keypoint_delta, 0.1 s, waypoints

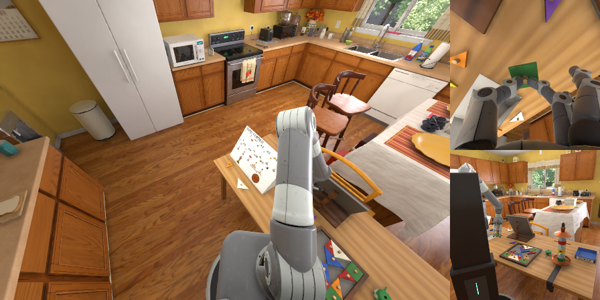R 418 885 409, -13 99 0, -34 -4 -94, 7, tips 0 -16 175, 30 94 176, 0 15 178, -30 94 176. Base. Camera 1001, 0 75 66, 100 0 0

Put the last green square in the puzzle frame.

R515501464489499472521500485t500509497i500500500m500484494 B500500500
